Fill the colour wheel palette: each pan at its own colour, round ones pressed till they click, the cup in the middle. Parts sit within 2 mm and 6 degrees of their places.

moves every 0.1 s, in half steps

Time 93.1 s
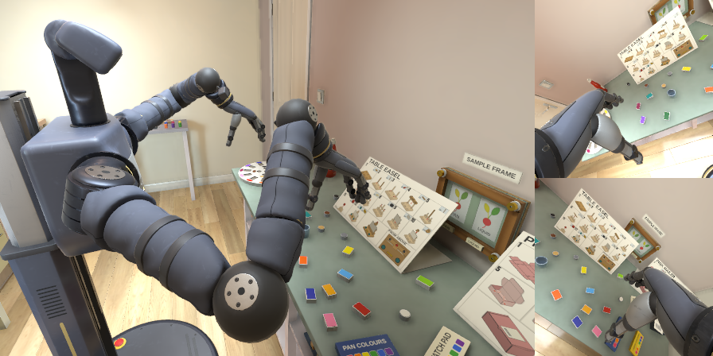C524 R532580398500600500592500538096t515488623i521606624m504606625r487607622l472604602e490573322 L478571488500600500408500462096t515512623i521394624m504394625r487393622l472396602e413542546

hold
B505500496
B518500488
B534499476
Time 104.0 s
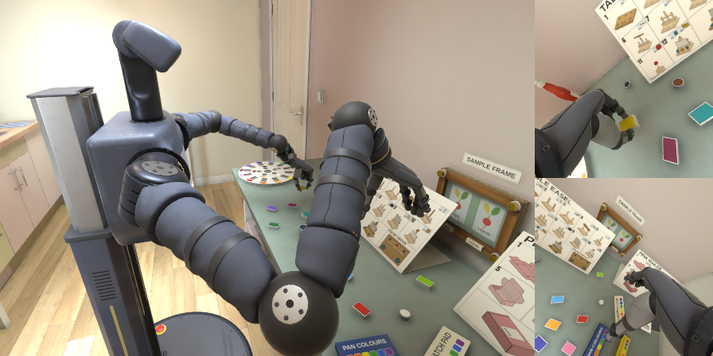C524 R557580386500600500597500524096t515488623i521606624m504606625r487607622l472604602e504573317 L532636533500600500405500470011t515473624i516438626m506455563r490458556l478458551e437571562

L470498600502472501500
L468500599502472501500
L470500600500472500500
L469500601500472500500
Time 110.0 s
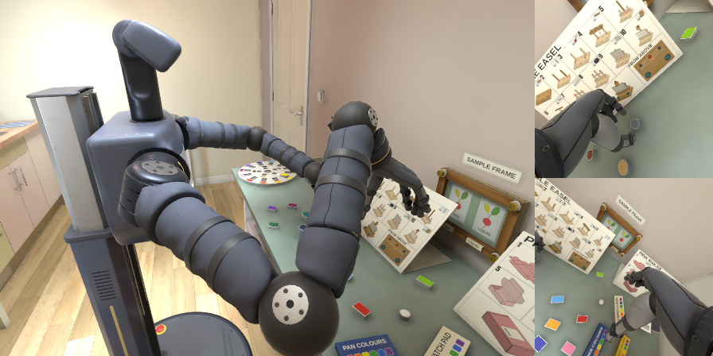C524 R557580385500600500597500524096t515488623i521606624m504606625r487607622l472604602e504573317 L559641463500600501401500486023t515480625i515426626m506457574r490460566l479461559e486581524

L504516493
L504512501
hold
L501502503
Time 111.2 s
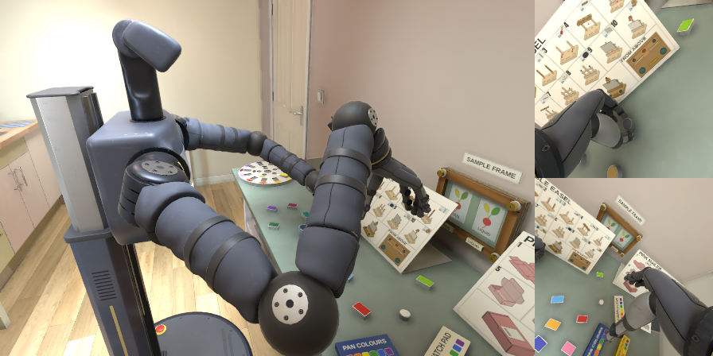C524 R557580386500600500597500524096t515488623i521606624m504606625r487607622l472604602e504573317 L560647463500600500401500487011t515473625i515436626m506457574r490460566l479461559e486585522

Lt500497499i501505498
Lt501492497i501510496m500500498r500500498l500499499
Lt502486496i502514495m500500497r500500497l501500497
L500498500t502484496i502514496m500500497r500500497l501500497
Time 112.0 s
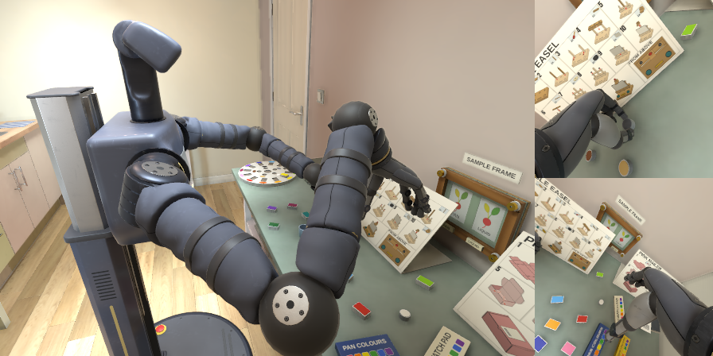C524 R557580385500600500597500524096t515488623i521606624m504606625r487607622l472604602e504573317 L559641467500600500401500487010t516472624i515438626m507456568r490460560l479461555e485581526

L472462575m500500497r500499497l500499498
L464474593
L460484603m500500497l500499498e434480575
L460492603e429480570
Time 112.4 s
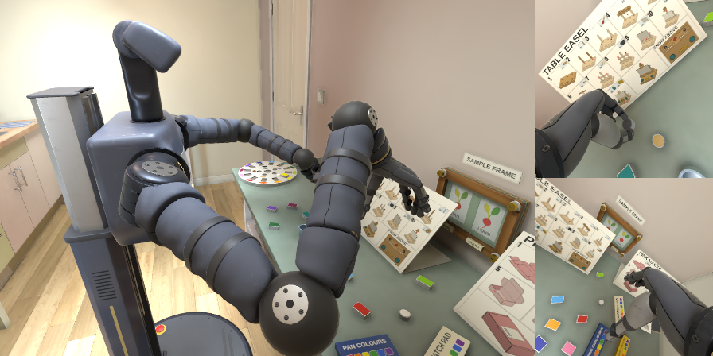C524 R557580386500600500597500524096t515488623i521606624m504606625r487607622l472604602e504574317 L551636487500600500401500487010t516472624i515438626m507456565r490459558l479460552e474577541

L459496602m500499498r500499499l500499498e425482564
L459500600e423486557
L461500601e423488549
L461502601m500499499r499499499e423488542
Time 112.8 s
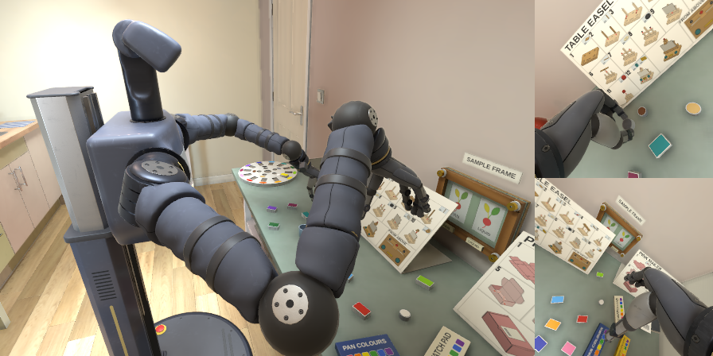C524 R557579386500600500597500524096t515488623i521606624m504606625r487607622l472604602e504573317 L543635509500600500401500487010t516472624i515438626m507455563r490458557l478459551e457573553

L460502603e423484538
L459500602
L460498603
L461500601
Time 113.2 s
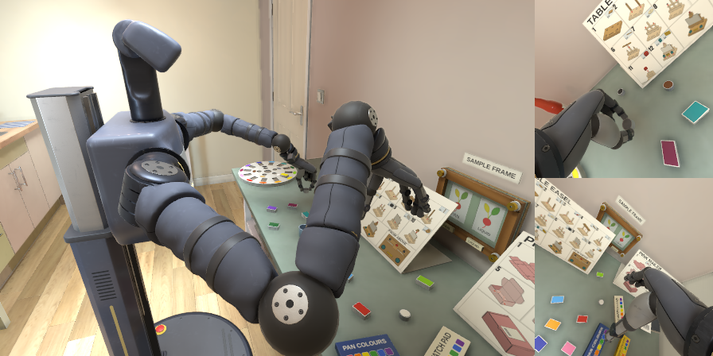C524 R557580386500600500597500524096t515488623i521606624m504606625r487607622l472604602e504573317 L536635528500600500401500487011t516472624i515438625m507455563r490458556l478459551e441570561

L461500601
L461500601
L461500601
L460500603
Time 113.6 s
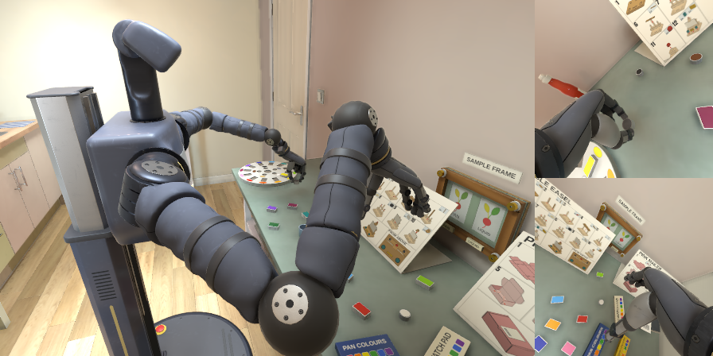C524 R557580386500600500597500524096t515488623i521606624m504606625r487607622l472604602e504573317 L527636553500600500401500487011t516472624i515438625m507455563r490458556l478459551e427568564

L460498603
L460498603
L461500601
L461500601
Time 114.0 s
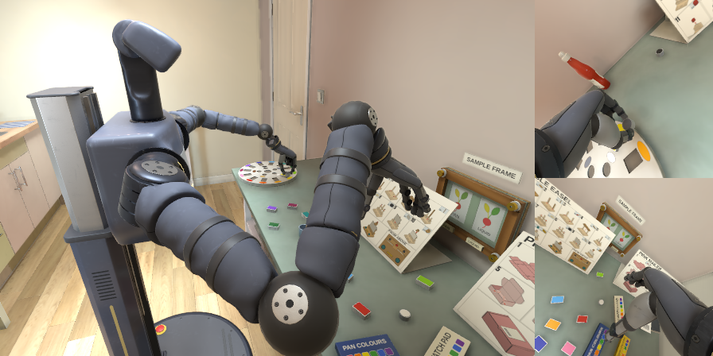C524 R557579386500600500597500524096t515488623i521606624m504606625r487607622l472604602e504573317 L518636575500600499401500487011t516472624i515438625m507455563r490458556l478459551e419567564

L459500600
L459500602e491494501
L460504603e502496501
L464508600
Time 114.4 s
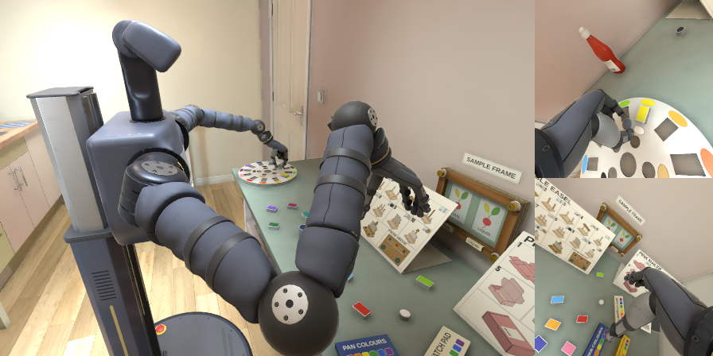C524 R557580386500600500597500524096t515488623i521606624m504606625r487607622l472604602e504573317 L510636597500600499401500486011t516472624i515438625m507455563r490458556l478459551e416566564

L469516584502502501500
L475522565
L482524543
L490520524
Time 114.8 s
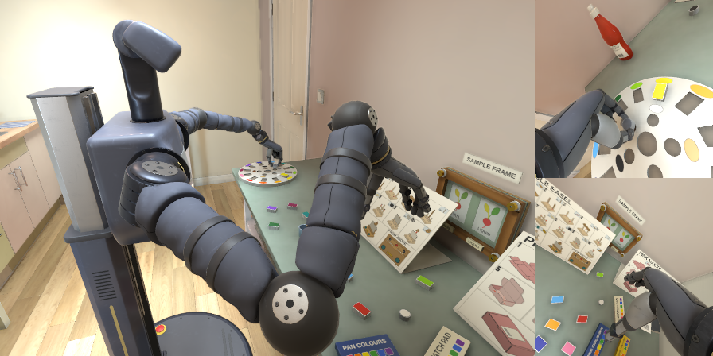C524 R557579386500600500597500524096t515488623i521606624m504606625r487607622l472604602e504573317 L505641610500600500401500487011t516472624i515438625m507455563r490458556l478459551e420569564

L497510510
L499502504
hold
hold
L501504498
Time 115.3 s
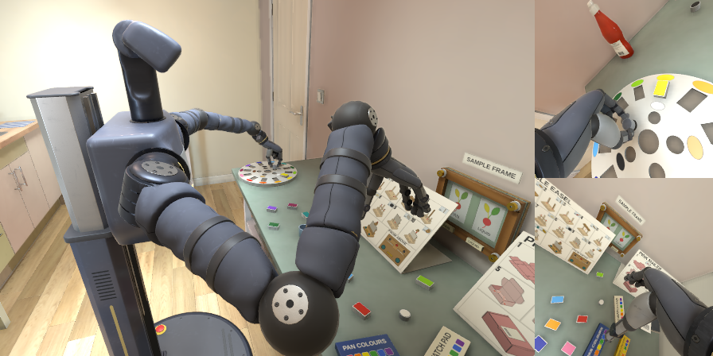C524 R557580386500600500597500524096t515488623i521606624m504606625r487607622l472604602e504573317 L505641611500600500401500487011t516472624i515438625m507455563r490458556l478459551e421570564

L503506499
L503510499
L500512500
hold
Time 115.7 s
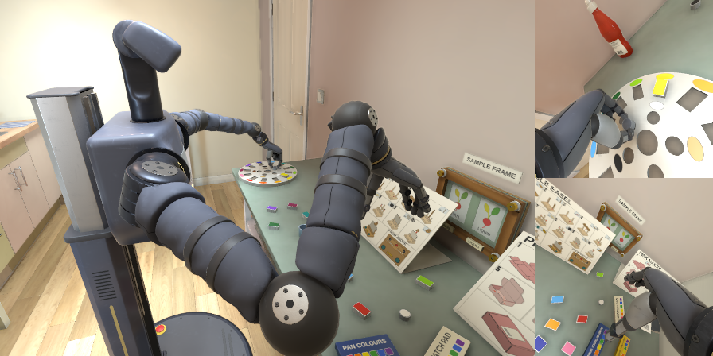C524 R557580386500600500597500524096t515488623i521606624m504606625r487607622l472604602e504573317 L505643610500600500401500487011t516472624i515438625m507455563r490458556l478459551e422570564

L500502500
hold
hold
L500500500
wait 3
Lt500492498i501507498
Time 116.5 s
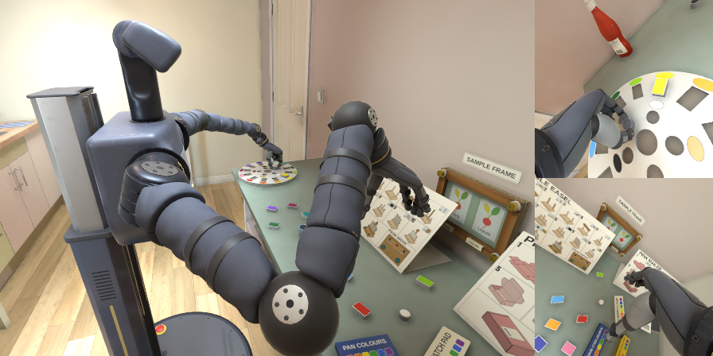C524 R557580386500600500597500524096t515488623i521606624m504606625r487607622l472604602e504573317 L505644610500600500401500487011t516472624i515438626m507455563r490458556l478459551e422571564

Lt501500500i500501500
Lt500502500i500499500
L500498500t500503500i500498500
L500486500t500503500i500496500
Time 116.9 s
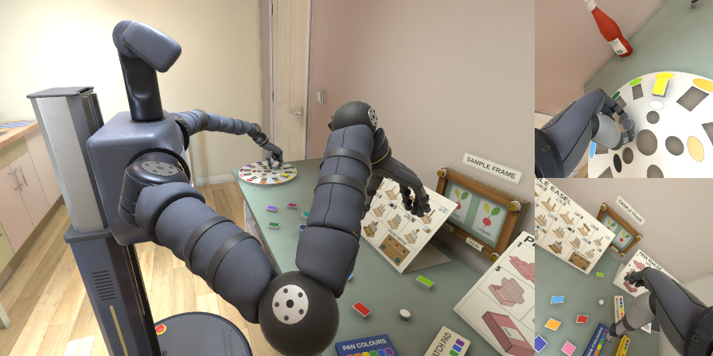C524 R557580386500600500597500524096t515488623i521606624m504606625r487607622l472604602e504573317 L505644610500600500401500487015t516475625i515436626m507455563r490458556l478459551e422571564

L502474501t500507500i500491500m500500502r500501502l500501501
L516474503t500505500i500491500m500502506r501503503l500502505
L532482506m500502507r500501506
L535496507m499501507r500500504
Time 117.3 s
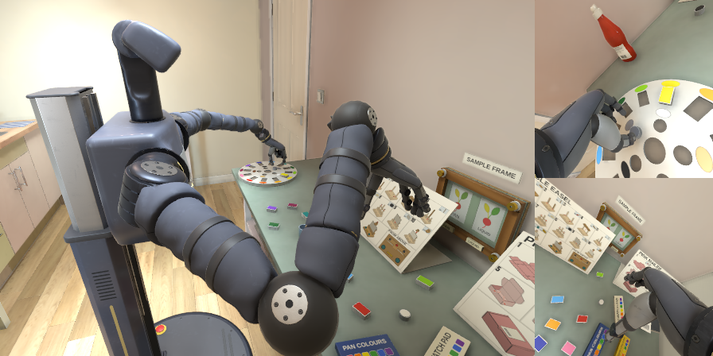C524 R557579386500600500597500524096t515488623i521606624m504606625r487607622l472604602e504573317 L510639611500600500401500487024t516480624i515427626m507457569r490460561l478461555e425570564

L527506507m499500505r500501503l501500502
L514514502m500500504r500500502l501500502
L502516501r500500502
L498522499r500500502l500500502
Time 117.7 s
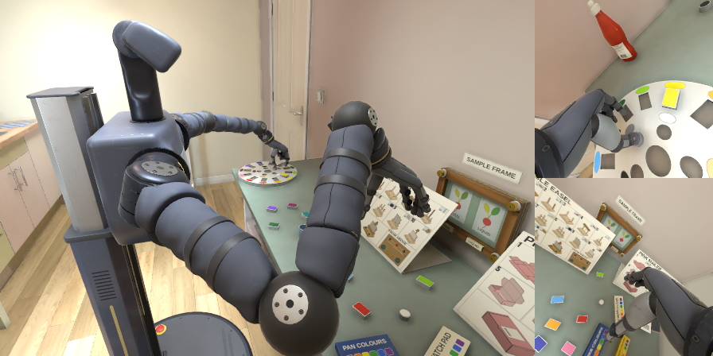C524 R557579386500600500597500524096t515488623i521606624m504606625r487607622l472604602e504573317 L512641612500600500401500487024t516480624i515426626m506457574r490460564l479461557e430572563

L500524500r500500502
L500532500500500500500t499500500r500500502l500500502
L499540502
hold
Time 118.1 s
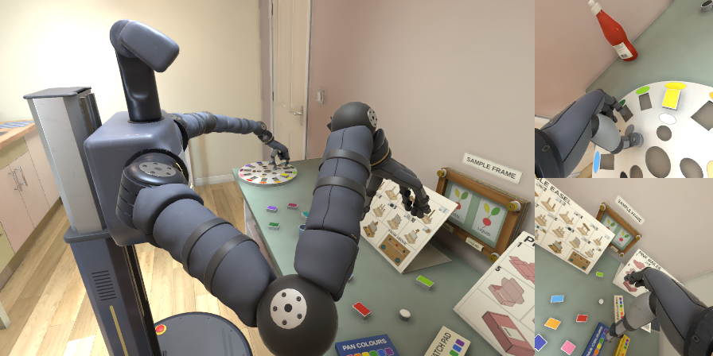C524 R557579385500600501597500524096t515488623i521606624m504606625r487607622l472604602e504573317 L513642612500600500401500486025t515481624i515426626m507457574r490460566l478461559e431573562

L497540501t499499501
hold
Lt499498501
L500536500
L500518500
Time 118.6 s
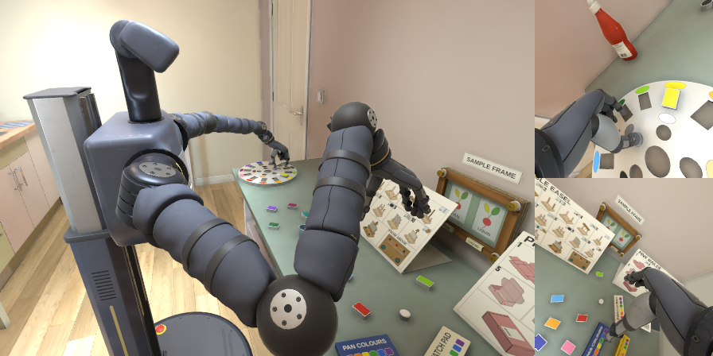C524 R557580385500600500597500524096t515488623i521606624m504606625r487607622l472604602e504573317 L512642612499600500401499486024t515481624i515426626m507457574r490460566l478461560e432573562

L500500500
L500482500e480480504
L501468492
L504468470
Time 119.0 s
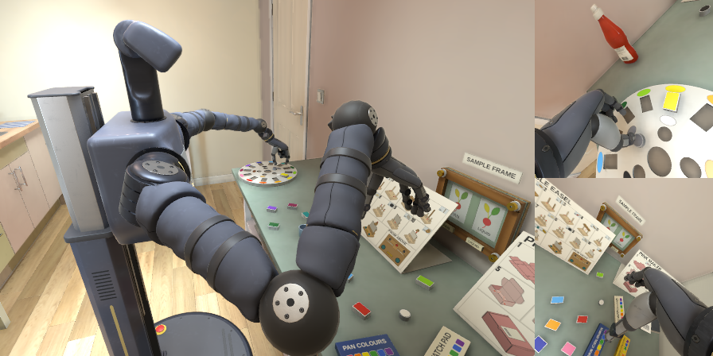C524 R557579386500600500597500524096t515488623i521606624m504606625r487607622l472604602e504573317 L513638610500600500401500487023t515479625i515426626m507457574r490460566l478461560e429570563

L511482447t501501500
L518494426
L521498408
L522498398
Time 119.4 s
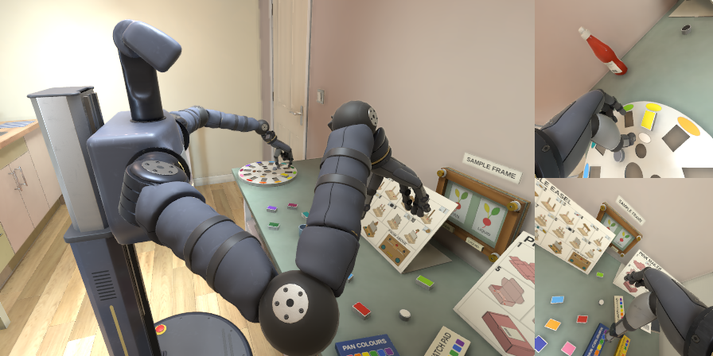C524 R557579386500600500597500524096t515488623i521606624m504606625r487607622l472604602e504573317 L516636594500600500401500487024t515480625i515426626m507457574r490460566l478461560e422567564

L524498394
L523500396
L525500397
L525500397
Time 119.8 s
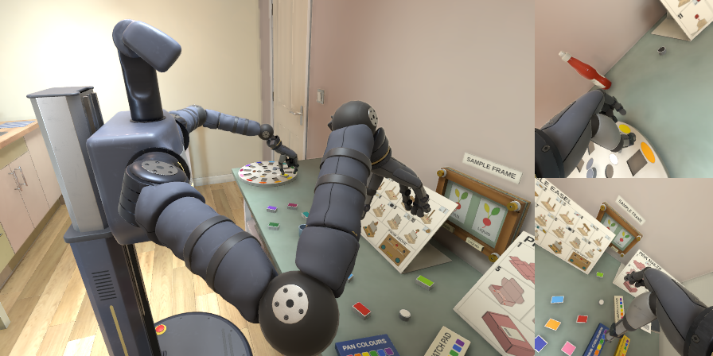C524 R557579386500600500597500524096t515488623i521606624m504606625r487607622l472604602e504573317 L521636571500600501401500487024t515480625i515426626m507457574r490460566l478461560e420566564

L523500396e521496500
L523500396
L524500399
L525502397
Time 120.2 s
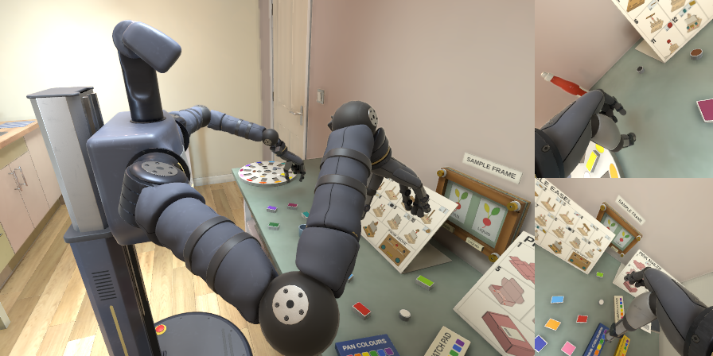C524 R557579386500600500597500524096t515488623i521606624m504606625r487607622l472604602e504574317 L526636549500600501401500487024t515480625i515426626m507457574r490460566l478461560e425566564

L522502398
L522500398
L522500398e556510489
L523500396e564508485
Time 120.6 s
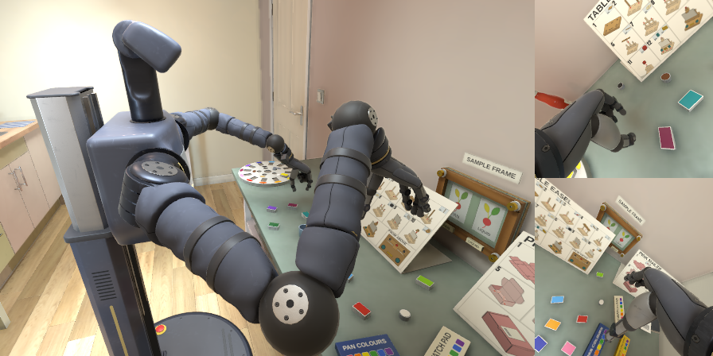C524 R557579386500600500597500524096t515488623i521606624m504606625r487607622l472604602e504573317 L530636529500600500401500487024t515480625i515426626m507457574r490460566l478461560e436569562

L525500397e567508482
L525500397
L523500396
L522500398
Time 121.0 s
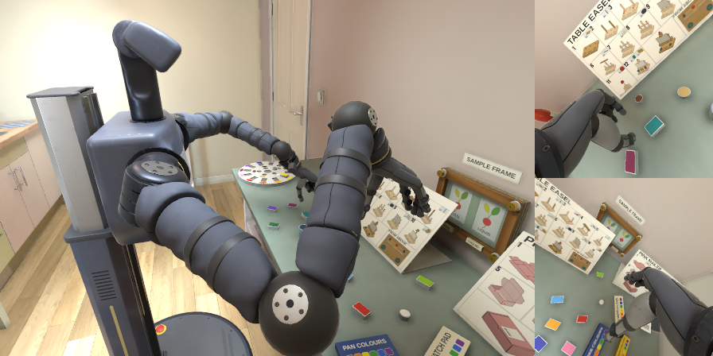C524 R557580386500600500597500524096t515488623i521606624m504606625r487607622l472604602e504573317 L535636507500600500401500487024t515480625i515426626m507457574r490460566l478461560e451571557

L522502398e579514456
L523504396e579514452
L524510400e574520446
L519518414e563522447
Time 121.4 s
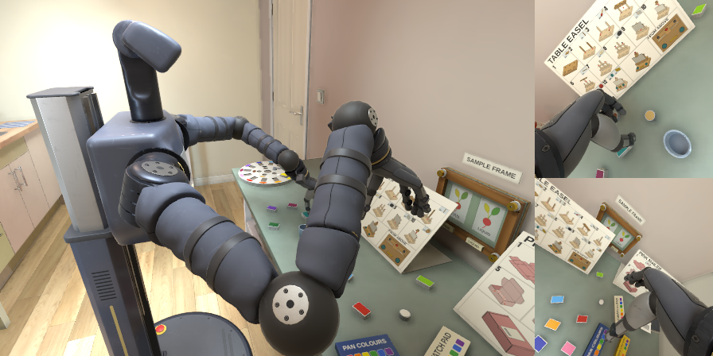C524 R557580386500600500597500524096t515488623i521606624m504606625r487607622l472604602e504573317 L540637485500600500401500487024t515480625i515426626m507457574r490460566l478461560e467575546

L516522432e548520455
L510524457e529518469
L505520477
L502516492
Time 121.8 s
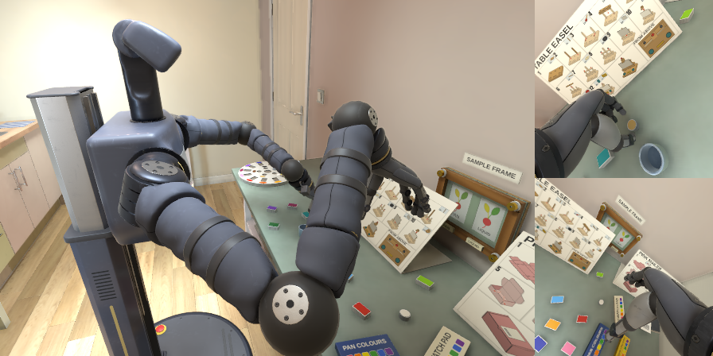C524 R557580386500600500597500524096t515488623i521606624m504606625r487607622l472604602e504573317 L542642474500600500401500487024t515480625i515426626m507457574r490460566l478461560e475579539

L502512501
L503506505
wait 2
L500500500
L500502500t500495500i500506500
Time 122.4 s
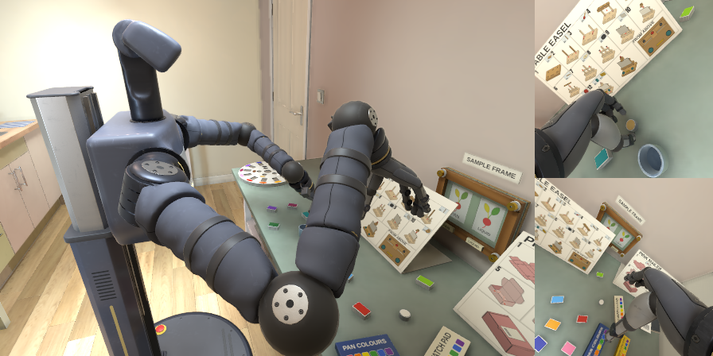C524 R557580386500600500597500524096t515488623i521606624m504606625r487607622l472604602e504573317 L543644475500600500401500487024t515480625i515426626m507457574r490460566l478461560e475580539

L499514502t500494500
L501524503t500494500i500507500
L501522503t500495500i500507500
L500510500t499495500i500507500
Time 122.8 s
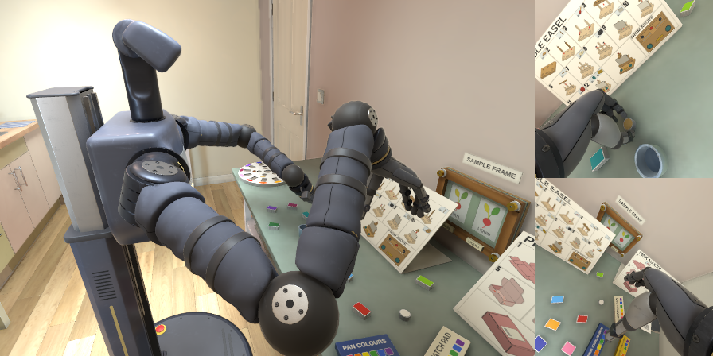C524 R557580386500600500597500524096t515488623i521606624m504606625r487607622l472604602e504573317 L543647475500600500401500487014t516474625i515433626m507457574r490460566l478461560e474582538

Lt499495500i500507500
Lt500498499i500505499
Lt501492498i501509497m500500499r500499499l501500499
Lt502486496i503514495m500500497r500500497l501500497
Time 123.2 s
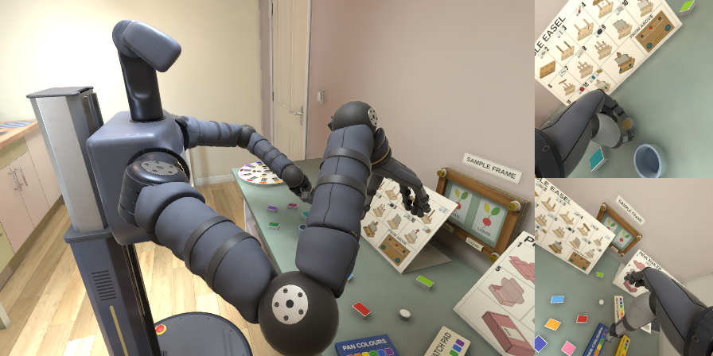C524 R557580386500600500597500524096t515488623i521606624m504606625r487607622l472604602e504573317 L543647475500600500401500487010t515473625i515438626m507457574r490460566l479461559e474582538

Lt502484495i503514495
L500498500m500500497r500500497l501500497
L499484504m500500497r500500497
L495468509i501514495m500500497r500500497l500500498
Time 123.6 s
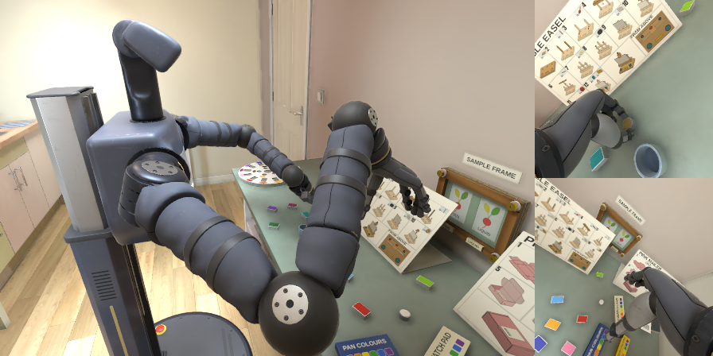C524 R557580386500600500597500524096t515488623i521606624m504606625r487607622l472604602e504573317 L543646475500600500401500487009t515471624i517438626m507456570r490460562l479461556e474581539

L488458525
L479458546t502486496m500500497r500500497l500500498e466466540
L468464572e445464554
L459474588m500500497r500499498l500499498
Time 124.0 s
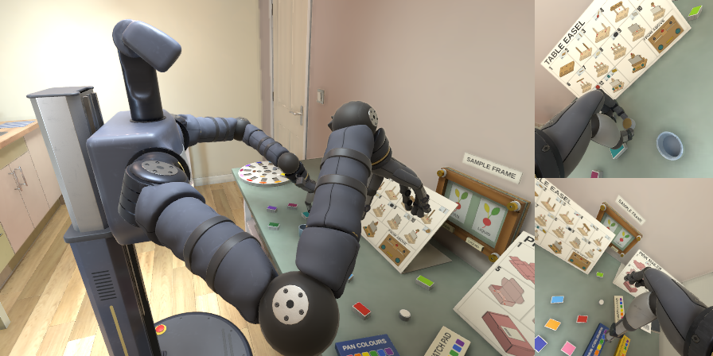C524 R557580385500600500597500524096t515488623i521606624m504606625r487607622l472604602e504573317 L539638485500600500401501487009t515471624i515438625m507456567r490460559l479461553e467575547

L456484597
L456492597m500499497r499499499l500499498
L457498595
L457500595r500499499l500499499e408478538
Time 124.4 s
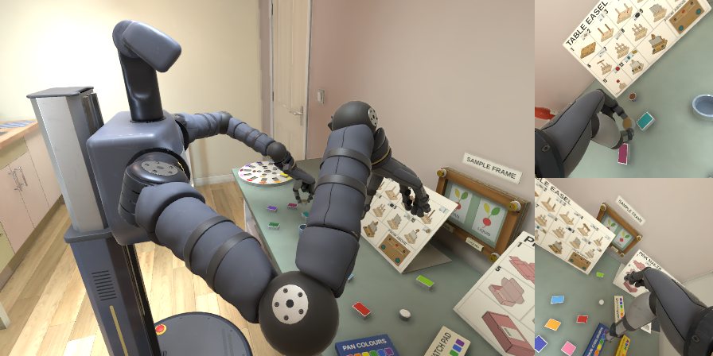C524 R557579386500600500597500524096t515488623i521606624m504606625r487607622l472604602e504573317 L530636506500600500401500487010t515471624i515438625m507455563r490459557l478459551e448572558

L458500598e410476530
L456500597e413478522
L457500595r500499499
L459500596
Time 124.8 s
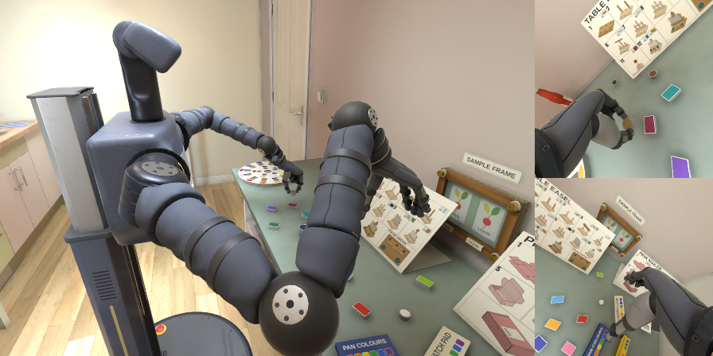C524 R557580386500600500597500524096t515488623i521606624m504606625r487607622l472604602e504574317 L520636526500600500401500487010t515471624i515438625m507455563r490458557l478459551e429567564

L458498598
L458498598
L457500595
L457500595
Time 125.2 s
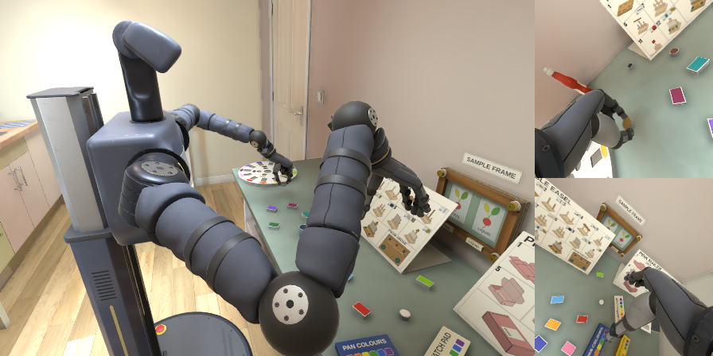C524 R557579386500600500597500524096t515488623i521606624m504606625r487607622l472604602e504574317 L513635545500600500401500487010t515471624i515438625m507455563r490458556l478459551e413565564

L456500597
L456500597
L457500595
L459500596
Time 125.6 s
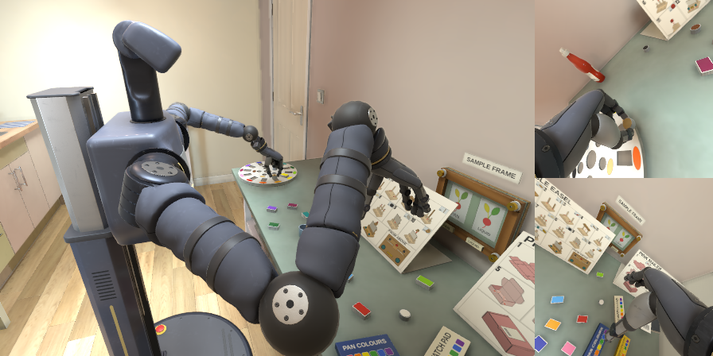C524 R557580386500600500597500524096t515488623i521606624m504606625r487607622l472604602e504574317 L504636566500600500401500487010t515471624i515438625m507455563r490458556l478459551e402563563

L459504596
L459510594
L463516581
L471522564
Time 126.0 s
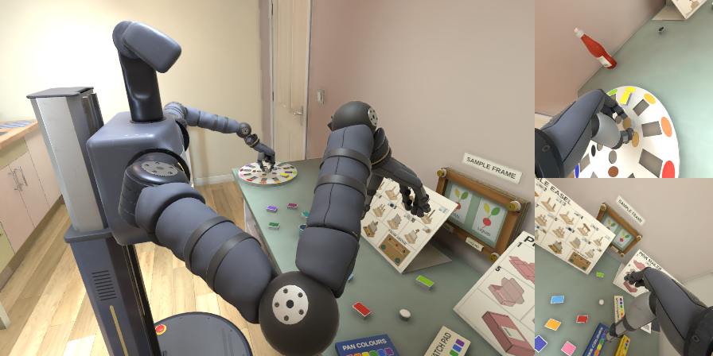C524 R557579386500600500597500524096t515488623i521606624m504606625r487607622l472604602e504574317 L494637588500600500401500487010t515471624i515438625m507455563r490458556l478459551e399562562

L480524542
L490518524
L497510510
hold
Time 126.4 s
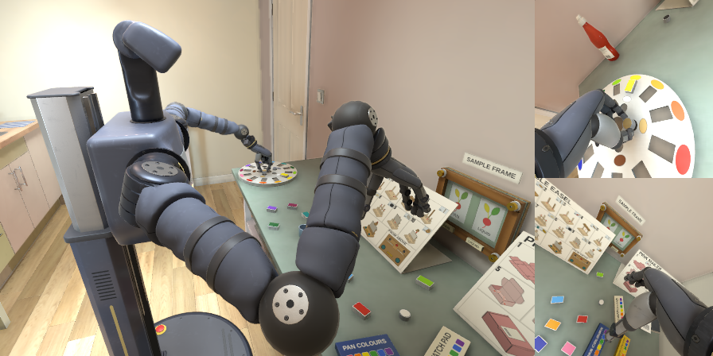C524 R557580386500600500597500524096t515488623i521606624m504606625r487607622l472604602e504574317 L491641594500600500401500487010t515471624i515438625m507455563r490458556l478459551e401563563

hold
hold
L500502500
L500506500
L500510500
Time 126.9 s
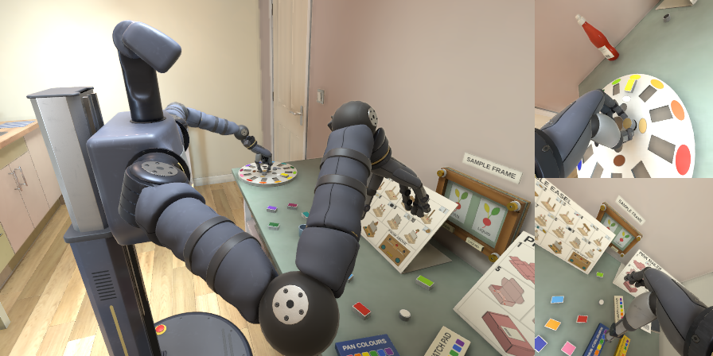C524 R557580386500600500597500524096t515488623i521606624m504606625r487607622l472604602e504574317 L492642594500600500401500487010t515471624i515438625m507455563r490458556l478459551e401563563

L500512500
L500508500
L500504500
hold
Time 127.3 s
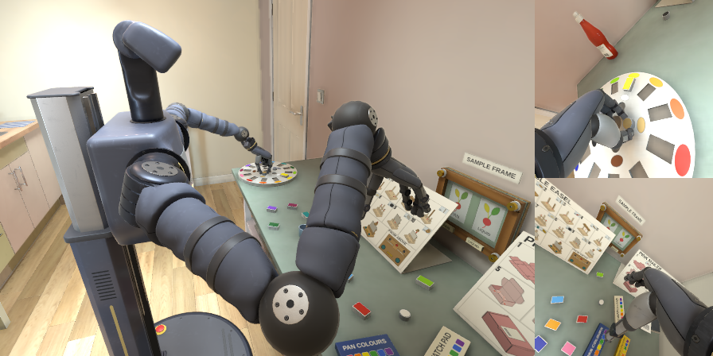C524 R557580386500600500597500524096t515488623i521606624m504606625r487607622l472604602e504574317 L492644594500600500401500487010t515471624i515438625m507455563r490458556l478459551e402563563

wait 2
Lt501493498i501507498
Lt500499500i500501500
Lt500501500i500499500
L500498500t500503500i500498500
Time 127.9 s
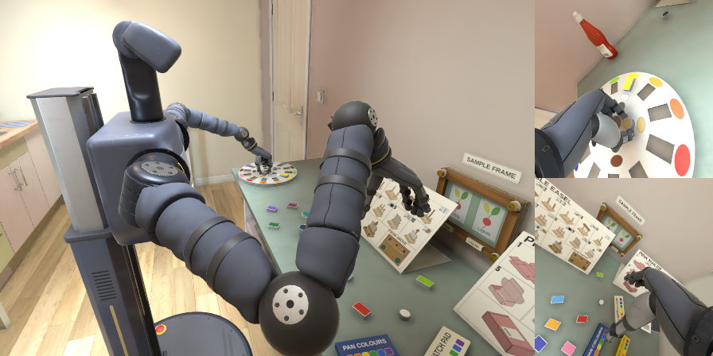C524 R557580386500600500597500524096t515488623i521606624m504606625r487607622l472604602e504574317 L491644594500600500401500487012t515473624i515436626m507455563r490458556l478459551e402563563

L500486500t500504500i500497500
L504474501t500507500i500491500m500500502r500501502l500501501
L518474504i500491500m500503504r500503503l501503503
L532482504m500502507r500501506l501502505
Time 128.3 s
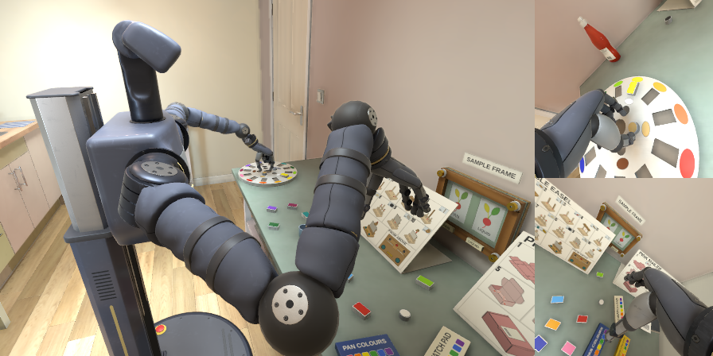C524 R557579386500600500597500524096t515488623i521606624m504606625r487607622l472604602e505574317 L494639595500600500401500487022t515480624i515427626m507457566r490460559l479461553e402563563

L536496505m500501507r500500504l500501503
L528506505m499499506r500501503l500500502
L514512502m499499504r500500502l500500502
L504516501r500500502
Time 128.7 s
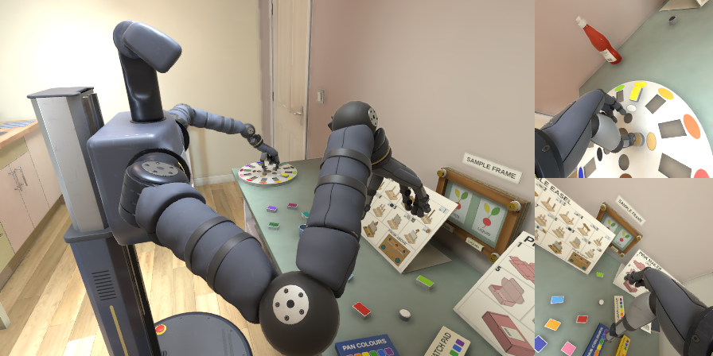C524 R557580386500600500597500524096t515488623i521606624m504606625r487607622l472604602e504574317 L499641596500600500401500487024t515480624i515426626m506457573r491460563l478461557e407564564

L500522500r500500502
L498524499r500500502l501500502
L498534499
L497540501l500500502
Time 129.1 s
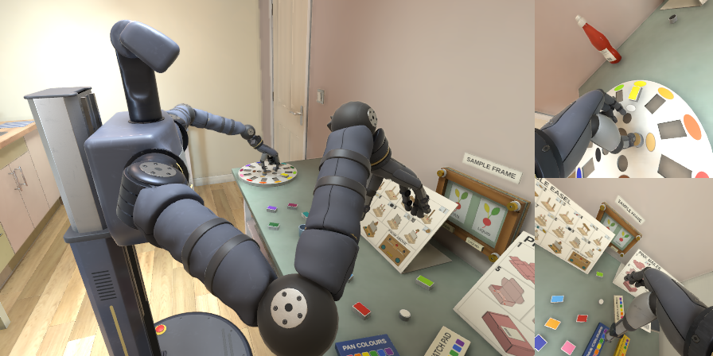C524 R557579385500600500597500524096t515488623i521606624m504606625r487607622l472604602e504573317 L499642596500600500401500487025t515481624i515425626m506457574r491460565l479461559e409565564

L496540501t500499501
Lt500498501
hold
Lt500498501
L498536499t500504502i500496500
